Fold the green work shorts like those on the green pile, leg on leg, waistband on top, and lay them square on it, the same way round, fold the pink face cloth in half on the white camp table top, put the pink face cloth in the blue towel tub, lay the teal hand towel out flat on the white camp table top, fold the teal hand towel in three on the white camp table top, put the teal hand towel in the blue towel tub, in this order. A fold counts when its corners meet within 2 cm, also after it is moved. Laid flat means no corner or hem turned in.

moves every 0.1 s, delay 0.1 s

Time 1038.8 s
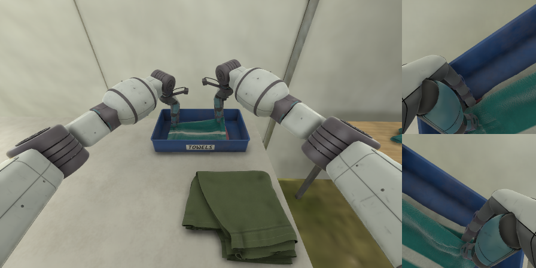C540 R518616427500594466502534594000t522549652i530569654m506567653e579568323 L461625431499596474499474404016t521460653i530424655m506423655e404571320 E500539

R500498499 L499499500504500500500t500503500i500497500m500496500
L500499500504500500500t500501500i500499500m500498500
R500499499 L500499500504500500500t500504500i500495500m500495500
R500499499 L500498501504500500500t500501500i500499500m500499500
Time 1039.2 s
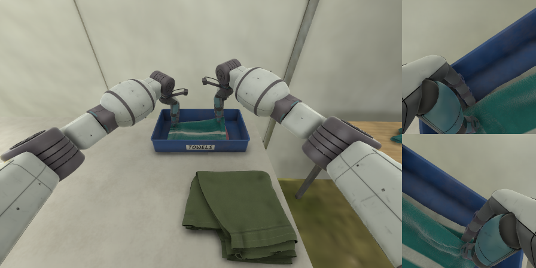C540 R518616426500594466502534594000t522549652i530569654m506567653e579567323 L461625432500598479499479402022t521463653i530421654m506421655e401573319 E500539

L500497500505500500500t500504500i500496500m500496500e491499497
R500498500 L500497500504500500500t500506500i500494500m500494500
R500498499 L500496500503500500500
L501496500
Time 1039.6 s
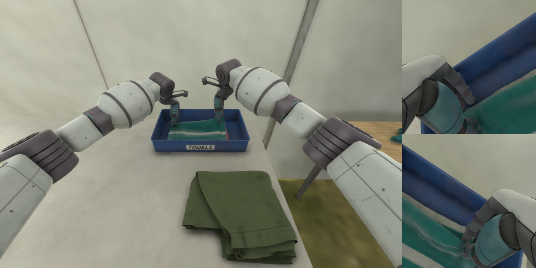C540 R518615426500594466502534594000t522549652i530569654m506567653e579567323 L461624433500599485499485401030t521467653i530417654m506417654e398573318 E500539

R500499499 L501494500
L502492500
R500498499 L502492499
R500498499 L502492499
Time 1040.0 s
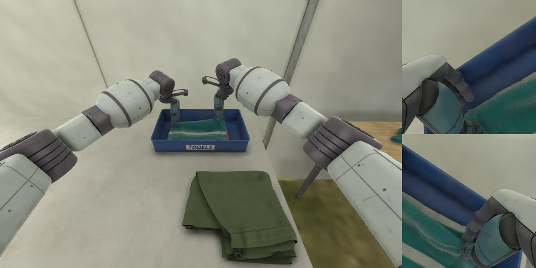C540 R518615426500594466501534594000t522549652i530569654m506567653e580567323 L462621433500599486499486401037t521471653i530413654m506413654e397572318 E500539

hold
L501498500
hold
hold
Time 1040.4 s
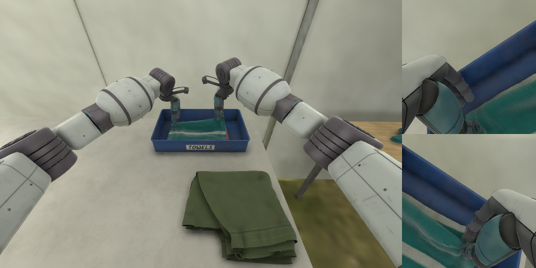C540 R518614426500594466502534594000t522549652i530569654m506567653e580567323 L462619432500599486499486401037t521471653i530413655m506413654e397571318 E500539

R500501501 L500499500
R500502503 L500497499t501501500m500499500
R500503505501500500500 L500496498
R500504505 L499496498i500499500
R500505505502500500500 L499495498t500501500
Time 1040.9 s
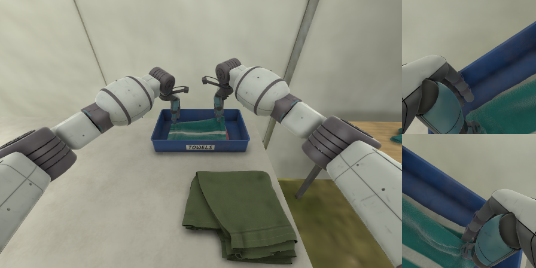C540 R518615427500594466501534594000t522549652i530569654m506567653e579567323 L462618432500599486499486401038t521471653i530413654m506412654e397571318 E500539

R500505506 L500494498t500502500i500498500m500499500
R500506506 L500493498501500500500
R500506506502499500500 L500493498m500498500
R500507506503499500500 L500492497i500499500
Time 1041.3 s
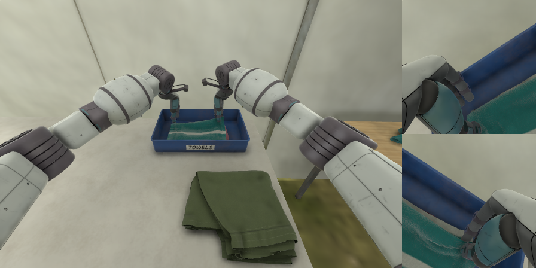C540 R518617429499595468502532595000t522549652i530569654m506567653e577568324 L462616431500599487499487401041t521473653i530411655m506412654e396570318 E500539

R500507506503500500500 L500491497t500501500i500499500
R500507506504500501500 L500490497501500500500m500499500
R500508506504500501500 L500491497t500502500i500499500m500499500
R501508505504500500500 L499491497i500499500m500499500
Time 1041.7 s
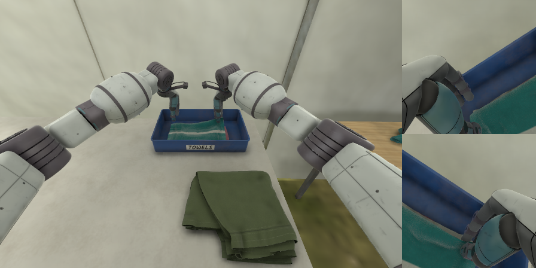C540 R518620432499596472501528596000t522549652i530569654m506567653e577569323 L462612430500599488499488401043t521473653i530410655m506410654e394569317 E500539

R500508504504500500500 L498490498501500500500i500499500m500499500
R500507503504500500500 L499491498t500501500i500499500m500499500
R500506503504500500500e505502499 L499492498t500502500i500499500m500499500e495494500
R500505502503500500500i500484494 L500492498501500500500i500499500m500499500
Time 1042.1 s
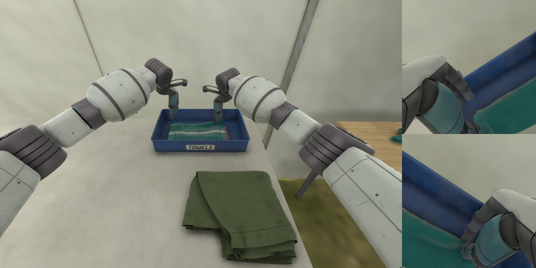C540 R518624434499597477501523597000t522549652i530569654m506567653e578572322 L462608429500599490499490401046t521475653i530409655m506409655e393569317 E500539

R500504501503500500500 L499492498t500501500i500499500
R500504501503500500500 L500494499
R501504501t502522492m500495498 L500495499
R500502501501500500500
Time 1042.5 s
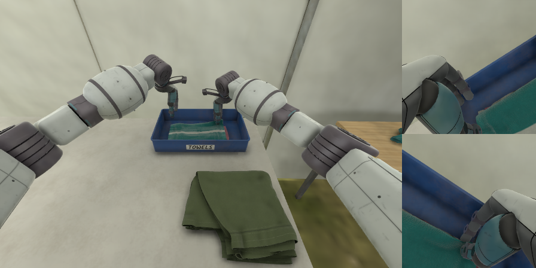C540 R518625435499598482501518598000t522549652i531568654m506567653e580573322 L461605428500600491499491400048t521476653i530408655m506408655e391566317 E500539

L500499500
Rt502522491m501495498
Ri498483494m501494498
hold
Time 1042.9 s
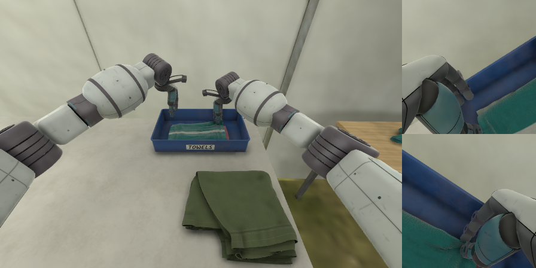C540 R518626435499598483501517598000t523549653i531569654m506567653e581573321 L461604428500600490499490400048t521476653i530408655m506408655e391566317 E500539

R500501500i498484493
Rt501517494i499489495m500497498
R500501499501500500500t500506498i499496498m500501500
R500501499502501500500t499496500i500503500m500506501
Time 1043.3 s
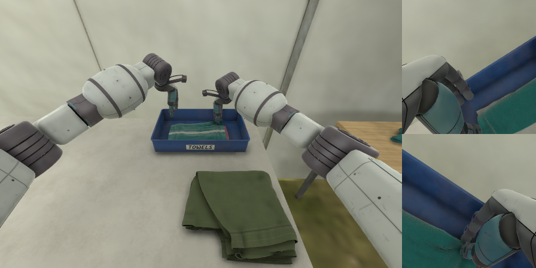C540 R518626435499598483501517598000t522549653i530568655m506566653e580573321 L461604428500600490499490400048t521476653i530408655m506408655e391566317 E500539

R500501499502501500500i499502500m500504501
R500500499502500499500t500493501i499505500m500507501
R500500499t500496501i499503500m500503501
R500500499502500500500t500495500i500505500m500505500
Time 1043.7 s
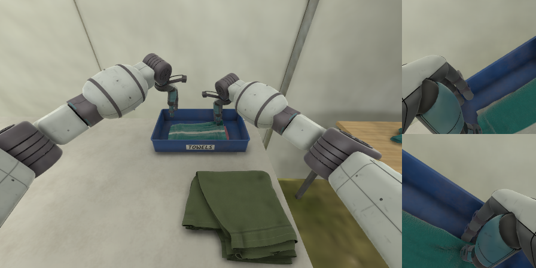C540 R518626435500599486501514599006t521545653i530571655m506571654e582574320 L461604428500600490499490400048t521476653i530408655m506408655e391566317 E500539

R500500499t500499500i500501500m500501500
R501500498502500500500t500496500i501504500m500504500
R500499498503500500500t500499500i500501500m500501500
R500499499t500495500i500504500m500504500
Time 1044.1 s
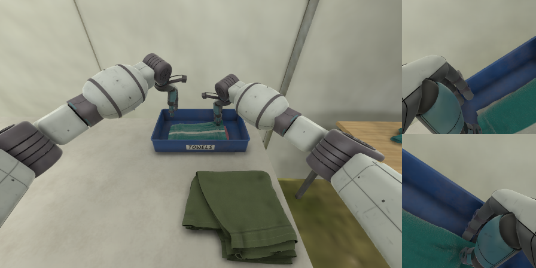C540 R518626434500599488501512599014t521541653i530575655m506575655e584575320 L461604428500600490499490400048t521476653i530408655m506408655e391566317 E500539

R500498499502500500500t500499500i500501500m500501500
R499498499502500500500t500496500i500504500m500504500
R500499498502500500500t500499500i500501500m500501500
R500497499502500500500t500496500i500504500m500504500
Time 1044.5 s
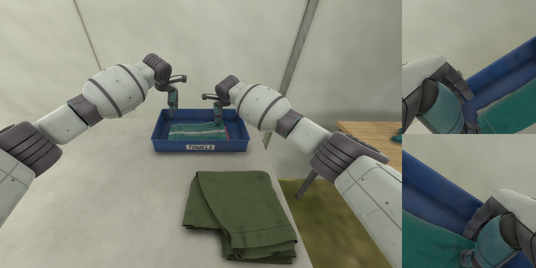C540 R518626434500600492501508600021t521537653i530579655m506579655e586576318 L461604428500600490499490400048t521476653i530408655m506408655e391566317 E500539

R501494500502500500500t500499500i500501500m500501500
R500490500t500496500i500504500m500504500
R500488500501500500500t500499500i500501500m500501500
R500486500502500500500t500496500i500504500m500504500
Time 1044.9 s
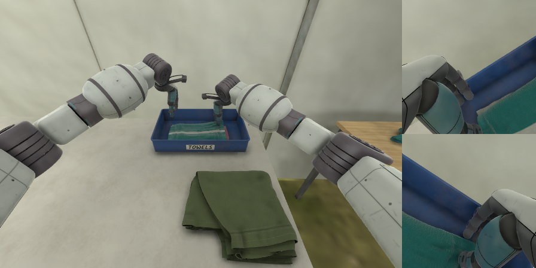C540 R518623434500600494501506600026t521535653i530581655m506581655e587576318 L461604428500600490499490400048t521476653i530408655m506408655e391566317 E500539

R500486499t500499500i500501500m500501500
R500485499t500496500i500504500m500504500
R500485499499500500500t501499500i500501500m500501500e501490503
R500485498498500500500t501496500i500504500m500504500e501489503
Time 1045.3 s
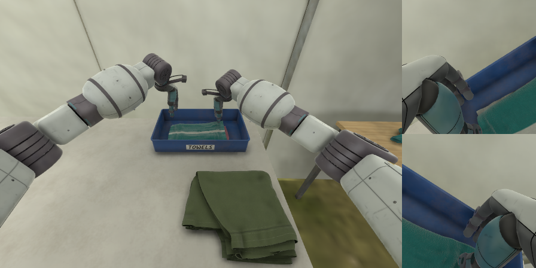C540 R518616434500600496502504600033t521531653i530585655m506585655e589572319 L461604428500600490499490400048t521476653i530408655m506408655e391566317 E500539

R501485497498500500500t500499500i500501500m500501500
R501484495498500500500t500495500i500504500m500504500
R501483494498500500500t500499500i500501500m500501500
R502483494498500500500t500495500i500504500m500504500
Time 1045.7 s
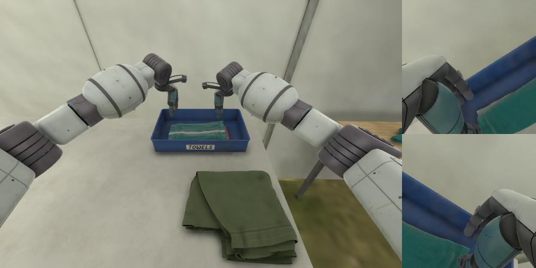C540 R518611432500600494502506600038t521529653i530587655m506587655e589570319 L461604428500600490499490400048t521476653i530408655m506408655e391566317 E500539

R502483494498500500500t500496500i500504500m500504500
R501489496t500496500
hold
hold
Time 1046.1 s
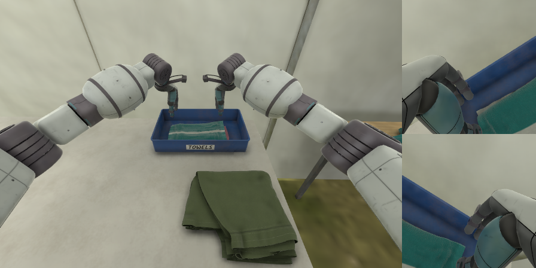C540 R519604430500600492501508600047t521525653i530592655m506592655e591567320 L461604428500600490499490400048t521476653i530408655m506408655e391566317 E500539

hold
R501499500 L501503501501500500500
R501498499 L502506502t500498500i500502500m500501500
R501497498 L503508503501500500500t501496500
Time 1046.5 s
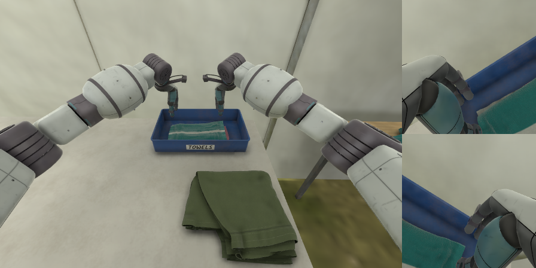C540 R519604430500600491501509600048t521524653i530592655m506592655e591567319 L461604428500600491499491400048t521476653i530408655m506408655e391566316 E500539

R501498498t500499500 L504509504501500500500t500498500i500501500m500502500
R501498498501500500500 L504511503501500500500t500498500i500501500m500501500
R501497498 L504512503501500500500t500495499i500504499m500503499
R501496497 L504512504502500500500t500499500i500503500m500503500
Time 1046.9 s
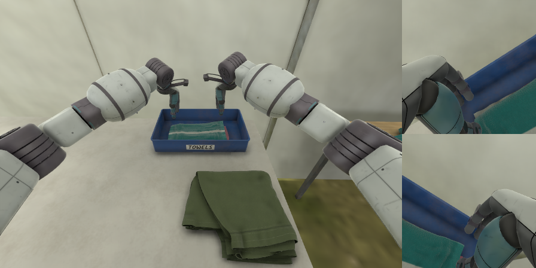C540 R520603429500600492501508600049t521523653i530592655m506592655e592567319 L463608430500600492499492400044t521474653i530410655m506409655e393568317 E500539

R501495497t500499500i500501500m500501500 L504511504t500496500i500503500m500502500
R501496497501500500500 L503512503502500500500t500501501i500499501
R501495497 L503512503t500498500i500502500m500503500
R502496496501499500500 L503513502502500500500t500496499i500503499m500502499
